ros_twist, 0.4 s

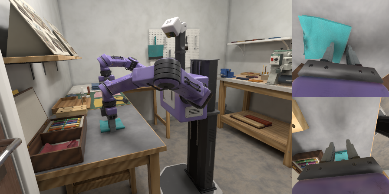R 492 -113 142, 0 0 -100, -100 -6 0, 38. L 492 118 17, 1 -6 -100, -16 99 -6, 39. Base. Camera 487 905 376, -22 -94 -26, -97 24 -5

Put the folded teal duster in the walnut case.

right_twist: {linear: {x: 0.000, y: 0.000, z: 0.000}, angular: {x: 0.00, y: 0.00, z: 0.00}}
right_gripper: {position: 0.038}
left_twist: {linear: {x: 0.003, y: -0.018, z: -0.004}, angular: {x: -0.06, y: -0.01, z: 0.00}}
left_gripper: {position: 0.019}
cmd_vel: {linear: {x: 0.000, y: 0.000}, angular: {z: 0.000}}
